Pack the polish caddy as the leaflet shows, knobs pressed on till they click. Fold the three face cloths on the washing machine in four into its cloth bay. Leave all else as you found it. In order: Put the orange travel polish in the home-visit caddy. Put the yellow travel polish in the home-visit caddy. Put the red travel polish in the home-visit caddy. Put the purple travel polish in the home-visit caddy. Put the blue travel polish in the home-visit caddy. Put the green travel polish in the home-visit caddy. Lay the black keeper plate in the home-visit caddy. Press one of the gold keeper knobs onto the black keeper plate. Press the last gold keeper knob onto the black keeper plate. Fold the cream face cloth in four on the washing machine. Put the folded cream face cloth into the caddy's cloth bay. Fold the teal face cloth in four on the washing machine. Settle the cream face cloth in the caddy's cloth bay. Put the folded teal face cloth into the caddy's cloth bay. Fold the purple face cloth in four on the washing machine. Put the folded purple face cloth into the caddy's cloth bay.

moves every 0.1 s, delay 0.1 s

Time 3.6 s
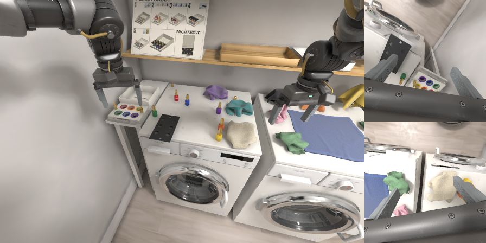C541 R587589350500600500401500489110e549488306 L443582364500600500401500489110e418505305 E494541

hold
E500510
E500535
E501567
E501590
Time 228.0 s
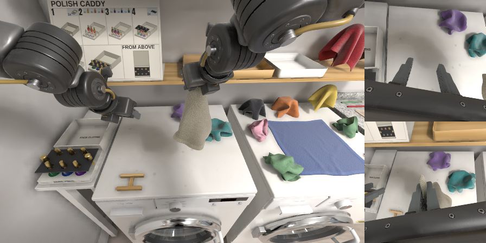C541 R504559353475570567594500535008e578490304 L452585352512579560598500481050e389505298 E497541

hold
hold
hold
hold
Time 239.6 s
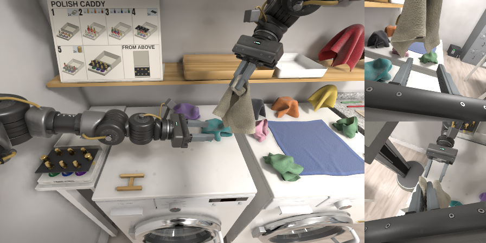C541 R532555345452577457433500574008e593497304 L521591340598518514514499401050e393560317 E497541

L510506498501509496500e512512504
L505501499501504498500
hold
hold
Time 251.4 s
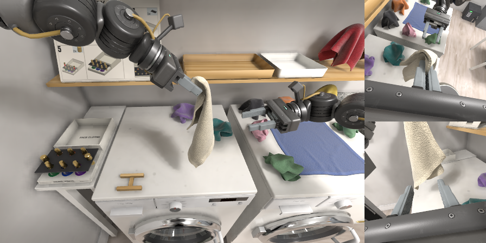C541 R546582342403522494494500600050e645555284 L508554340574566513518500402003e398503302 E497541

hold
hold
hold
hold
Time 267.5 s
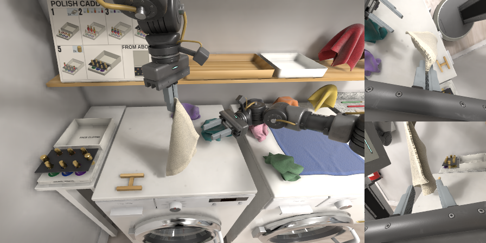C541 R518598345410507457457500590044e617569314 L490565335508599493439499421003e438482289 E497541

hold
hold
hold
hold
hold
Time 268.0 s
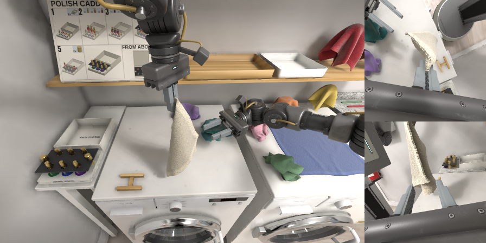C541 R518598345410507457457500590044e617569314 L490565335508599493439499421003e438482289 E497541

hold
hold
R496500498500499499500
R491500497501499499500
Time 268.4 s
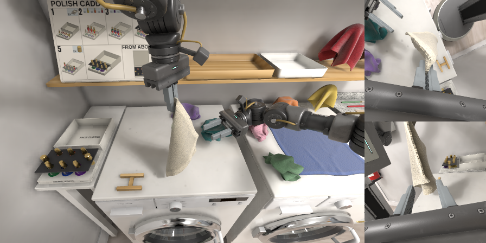C541 R518598345410507457457500590044e617569314 L490565335508599493439499421003e438482289 E497541

R483500494501498498500
R478501491501498498500
R475501490501498498500
R476502490501498498500
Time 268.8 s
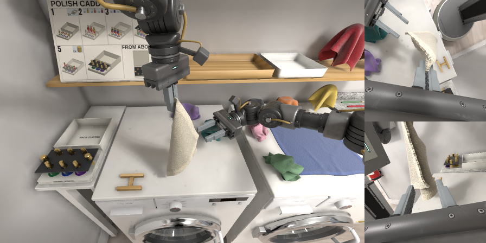C541 R512599342411509455455500589044e614568316 L490565335508599493439499421003e438482289 E497541

R480501492501498498500e489494507
R487501494 Le501498497
R493500497
hold
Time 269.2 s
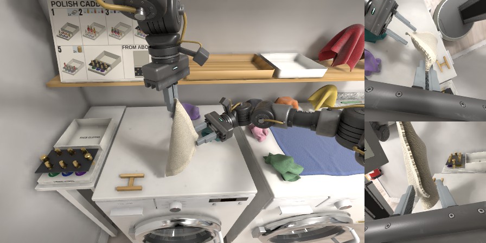C541 R505599339412512453453500588044e610567319 L490565335508599493439499421003e438481288 E497541

hold
R500500500500500500486
R500500500
hold
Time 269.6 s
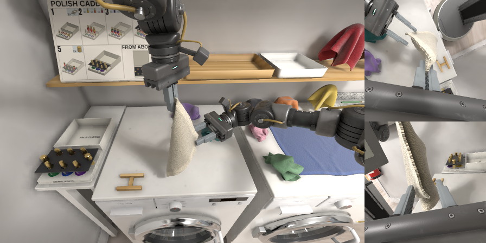C541 R504599339412512453453500588038e610567319 L490565335508599493438499421003e438481288 E497541

hold
R500500500500500500485
hold
hold
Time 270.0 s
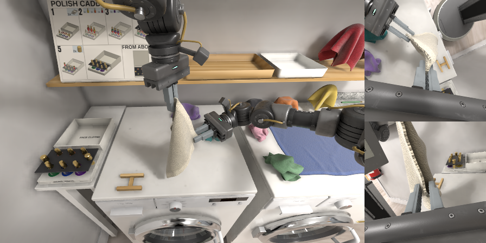C541 R504599340412512453453500588015e610567319 L490565335508599493439499421003e438481288 E497541

hold
hold
hold
hold
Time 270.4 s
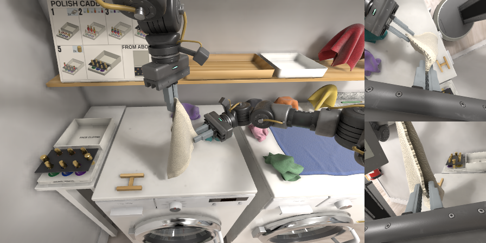C541 R504599340412512453453500588015e610567319 L490565335508599493439499421003e438481288 E497541

hold
hold
hold
hold
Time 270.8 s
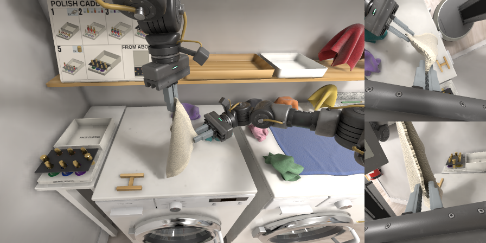C541 R504599340412512453453500588015e610567319 L490565335508599493439499421003e438481288 E497541

hold
hold
hold
hold
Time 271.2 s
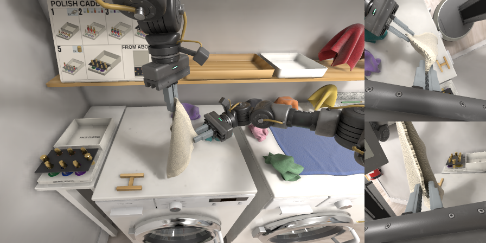C541 R504599340412512453453500588015e610567319 L490565335508599493439499421003e438481288 E497541

hold
hold
hold
hold
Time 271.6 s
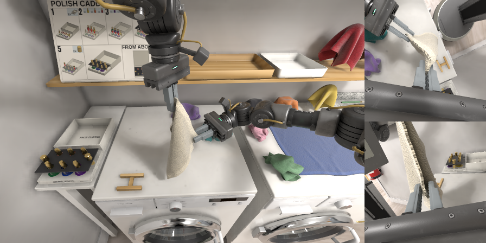C541 R504599340412512453453500588015e610567319 L490565335508599493439499421003e438481288 E497541

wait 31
R500499500500500500492
R500499500500500500492
R500500500500500500492
hold
R500500499500500500495
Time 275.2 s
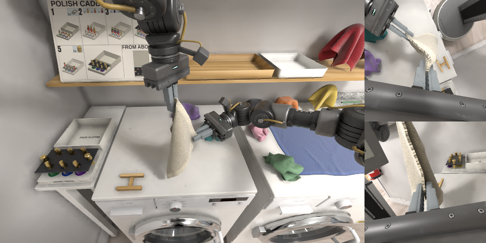C541 R504599340412512453453500588005e610567319 L490565335508599493439499421003e438481288 E497541

hold
hold
hold
hold
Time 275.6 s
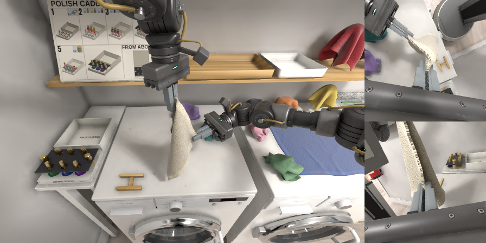C541 R504599339412512453453500588003e610567319 L490565335508599493439499421003e438481288 E497541

hold
hold
hold
hold
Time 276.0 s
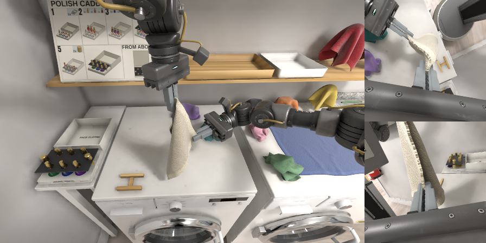C541 R504599339412512453453500588003e610567319 L490565335508599493439499421003e438481288 E497541

hold
hold
hold
hold
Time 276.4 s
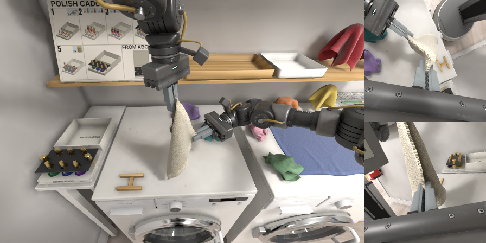C541 R504599339412512453453500588003e610567319 L490565335508599493439499421003e438481288 E497541

R500500500
hold
hold
hold
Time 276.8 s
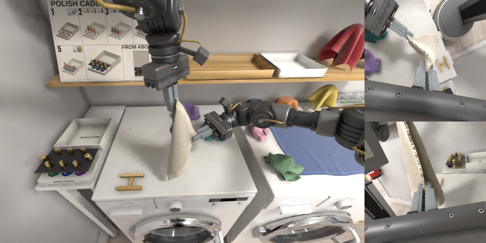C541 R505599339412512453453500588003e610567319 L490565335508599493439499421003e438481288 E497541

hold
hold
hold
hold
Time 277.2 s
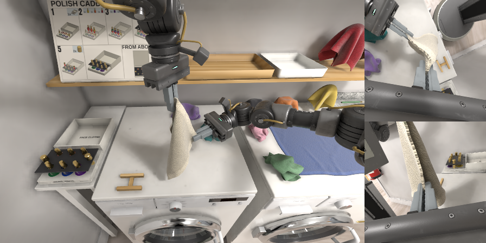C541 R504599339412512453453500588003e610567319 L490565335508599493439499421003e438481288 E497541

hold
hold
hold
hold
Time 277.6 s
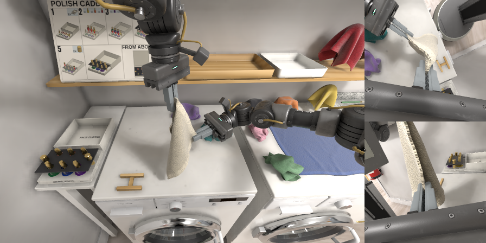C541 R504599339412512453453500588003e610567319 L490565335508599493439499421003e438481288 E497541

hold
hold
hold
R500499500501500499500
R501498500501500498500 L500501500500499500500
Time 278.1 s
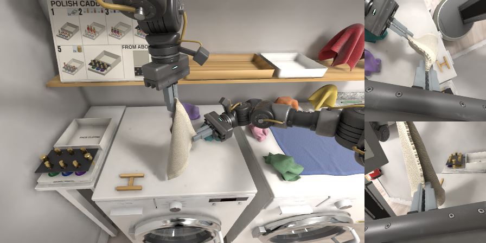C541 R504599339412512453453500588003e610567319 L490565335508599493439499421003e438481288 E497541

R502497500501501497500 L499501500500498500500
R503496500501502496500 L499502500500497499500
R504495500501503494500 L499502501500496499500
R505493500502503493500 L498503501500495500500
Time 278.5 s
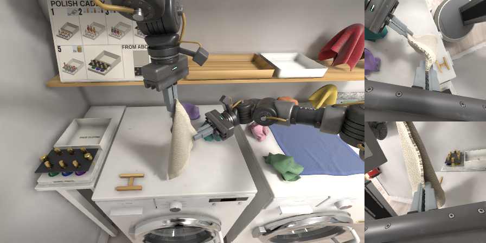C541 R505598340412516455455501589003e611564319 L490565335509599494441500419003e438481288 E497541

R506491501502504492500 L498503502500493500500
R508490501503504490500 L498504502500492500500
R509489501503505489500 L498505502500491499500
R509488501503505488500 L497505502500490499500
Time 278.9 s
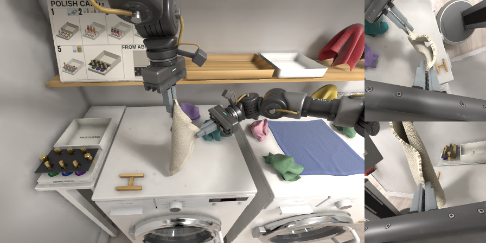C541 R508595340413528461460503591003e614556317 L489567336509599494449500414003e436482290 E497541

R510487501503506488500 L496505502499489499500
R510486501504506487500 L496505502499489499500
R511486501504506486500 L497506502500488499500
R512486501504506485500 L497506502500488499500
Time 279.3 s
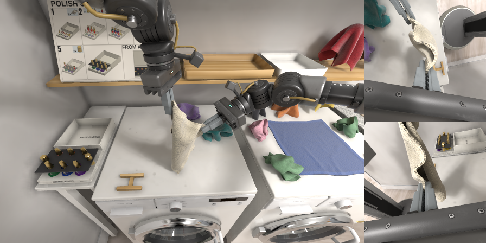C541 R512590340416545469468504595003e618545314 L488569337511599495462500407003e433484292 E497541

R512486501504507486500e501466490 L496506503500488500500
R512485501504507486500 L496506503500488500500
R512485501504506486500 L497506503500488499500
R512486501503506486500 L497506502500489499500
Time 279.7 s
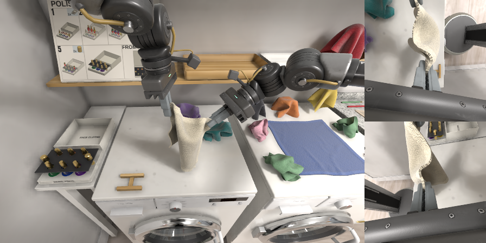C541 R517584341424562480477504597003e619532310 L486572338513599497478500402003e430486294 E497541

R511487501503506487500 L496506502500489499500
R511487501503506488500 L496505503500490499500
R510487501503505488500 L497505503500490499500
R509488501503505489500 L498504502500491500500
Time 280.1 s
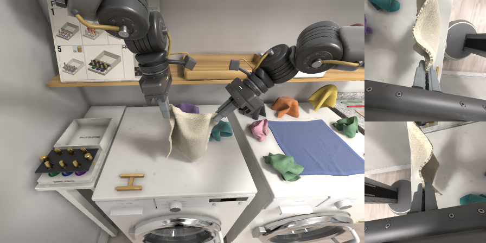C541 R522579342434575488486503599003e618521306 L485574339514599499492500400003e427487296 E497541

R508490501503504491500 L498504501500492500500
R508492500502504492500 L498503501500493499500
R507493500502503493500 L499503501500494499500
R505494500502503494500 L499502501500496500500
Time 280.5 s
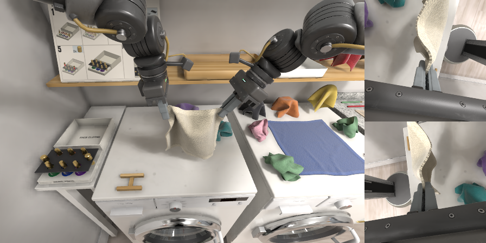C541 R525575342444583494492501600003e615513304 L484576339515599500503500400003e425489297 E497541

R503496501 L499501501500497500500
R502498500500501498500 L499501501500498500500
R501499500500501499500
L500500500
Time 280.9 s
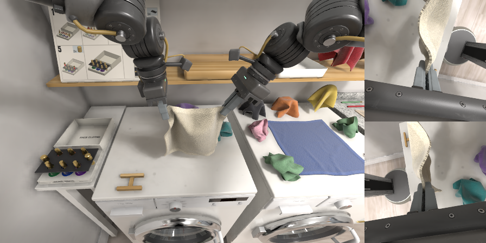C541 R526574342448585496494500600003e613510303 L484576340515599501506500400003e425489297 E497541

hold
hold
hold
hold
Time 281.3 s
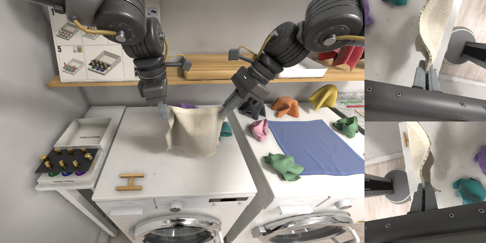C541 R526574342448585497494500600003e613510303 L484576340515599501506500400003e425489297 E497541

hold
hold
hold
hold
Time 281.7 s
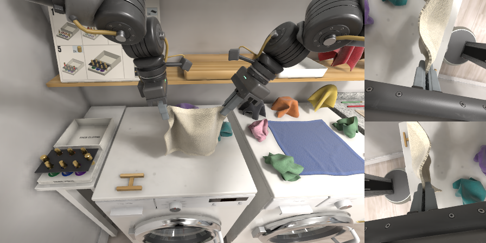C541 R526574342448585497494500600003e613510303 L484576340515599501506500400003e425489297 E497541

hold
hold
hold
hold
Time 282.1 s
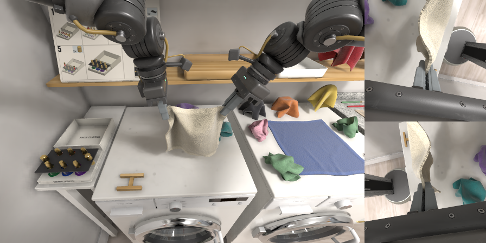C541 R526574342448585497494500600003e613510303 L484576340515599501506500400003e425489297 E497541

hold
hold
hold
hold
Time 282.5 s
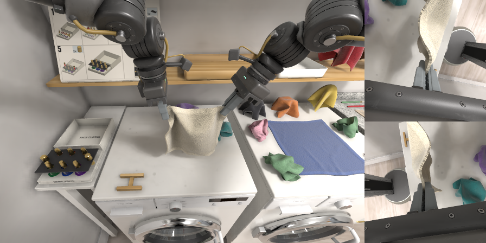C541 R526574342448585497494500600003e613510303 L484576340515599501506500400003e425489297 E497541

hold
hold
hold
hold
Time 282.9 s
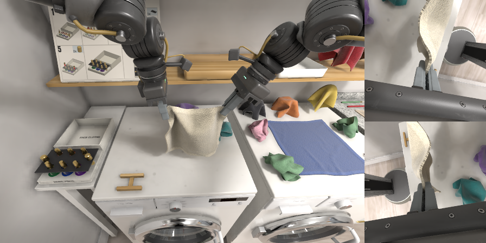C541 R526574342448585497494500600003e613510303 L484576340515599501506500400003e425489297 E497541

hold
hold
hold
hold
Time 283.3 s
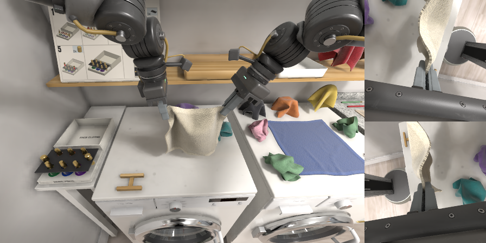C541 R526574342448585497494500600003e613510303 L484576340515599501506500400003e425489297 E497541

hold
hold
hold
hold
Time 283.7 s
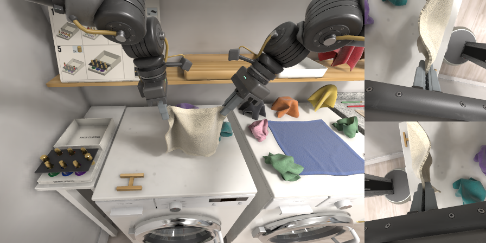C541 R526574342448585497494500600003e613510303 L484576340515599501506500400003e425489297 E497541

hold
hold
hold
hold
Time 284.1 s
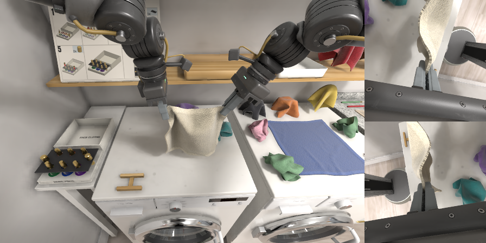C541 R526574342448585497494500600003e613510303 L484576340515599501506500400003e425489297 E497541

hold
hold
hold
hold
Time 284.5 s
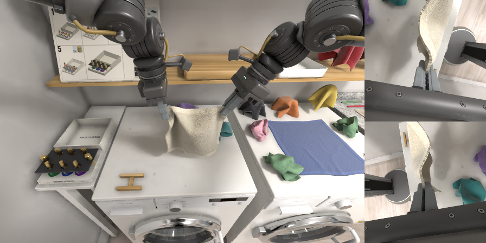C541 R526574342448585497494500600003e613510303 L484576340515599501506500400003e425489297 E497541

hold
hold
hold
hold
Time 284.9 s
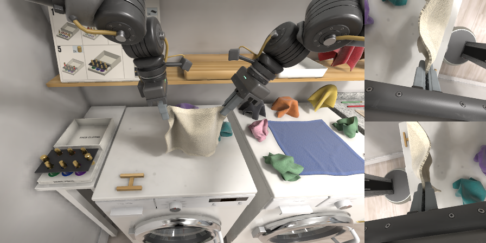C541 R526574342448585497494500600003e613510303 L484576340515599501506500400003e425489297 E497541

hold
hold
hold
hold
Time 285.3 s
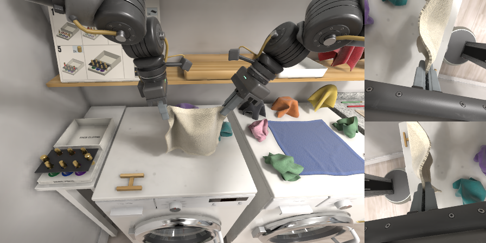C541 R526574342448585497494500600003e613510303 L484576340515599501506500400003e425489297 E497541

hold
hold
hold
hold
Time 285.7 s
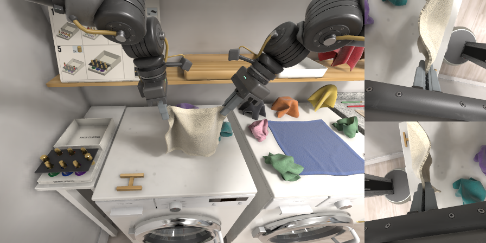C541 R526574342448585497494500600003e613510303 L484576340515599501506500400003e425489297 E497541

hold
hold
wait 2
R499500502500500500500 L499500501500499500500
R498500504 L497501503
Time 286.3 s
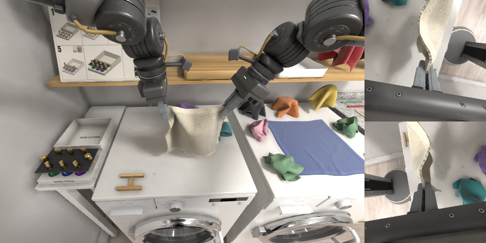C541 R526574342448585497494500600003e613510303 L484576340515599501506500400003e425489297 E497541

R495501508500499500500 L494501506500498500500
R492501512500498500500 L491502508500497500500
R490502516500497500500 L488502511500497500500
R488503519500497500500 L486503513500496500500
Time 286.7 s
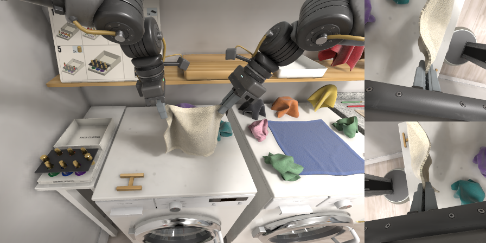C541 R525574345448585496492500600003e610510305 L482577342515599501509500400003e424490298 E497541

R487503522501496500500 L484502515500496500500
R485503524501496500500 L483503516500495500500
R485503525501495500500 L482503517500495500500
R484504526500495500500 L482503518500495500500
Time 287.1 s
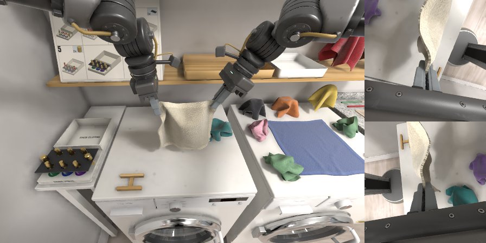C541 R520575353448585493487500599003e602510310 L476578347515599502514500401003e421491299 E497541

R484503526500495500500 L482503518500495500500
R485504525500496500500 L482503517500495500500e492510507
R486503523501496500500 L483503515500495500500
R487502521501496500500 L485503514500495500500
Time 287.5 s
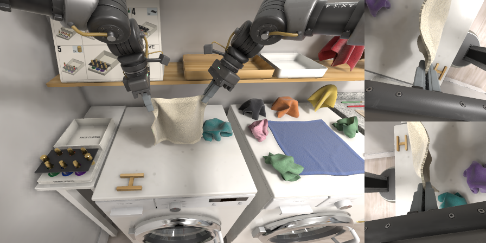C541 R514577363449585489480501598003e590511317 L469579354515599502520499402003e419494301 E497541

R489502518501496500500 L488502512
R492502514 L490501510501497500500e496506505
R495502510500498500500 L493501507e495506505
R497501506 L496501504e496506504
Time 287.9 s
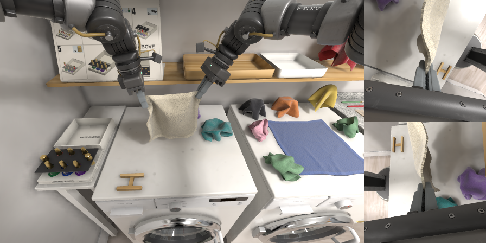C541 R509577371450585488476500597003e579512320 L464580359515599503525499403003e417497303 E497541

L498500501500499500500e499504503
hold
R500499499
R500499499500499500500
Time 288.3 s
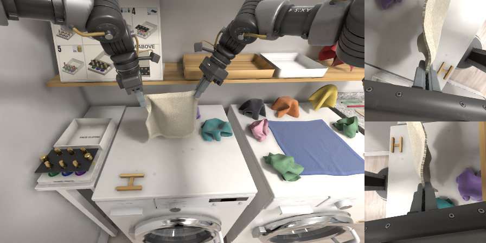C541 R508578372450585487475500597003e577513321 L462580361515599504526500403003e416499304 E497541

hold
hold
hold
hold
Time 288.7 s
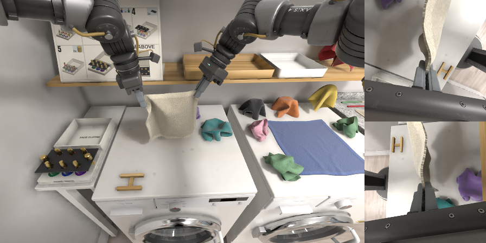C541 R508578372450585486474500597003e576513321 L462580360515599504526500403003e416499304 E497541

hold
hold
hold
hold
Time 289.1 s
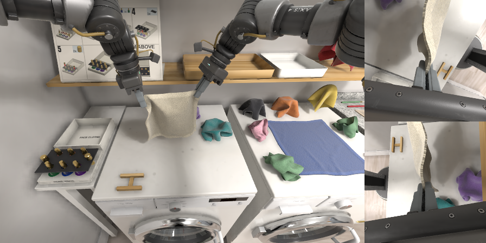C541 R508578372450585486474500597003e576513321 L462580360515599504526500403003e416499304 E497541

L500500500
hold
hold
hold
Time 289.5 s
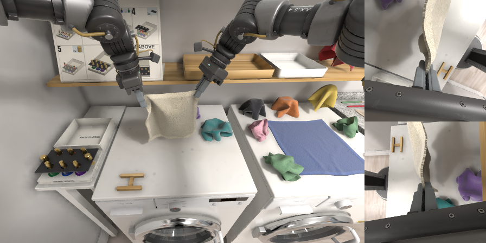C541 R508578372450585486474500597003e576513321 L462580361515599504526500403003e416499304 E497541

hold
hold
hold
hold
